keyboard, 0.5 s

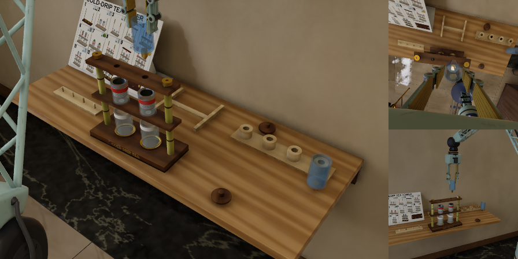R -140 503 1083, 0 100 -2, 82 -1 -57, 57. Base. Camera 957, 0 63 78, 100 0 0

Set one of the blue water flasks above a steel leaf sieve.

> a2 f45 w2 x10
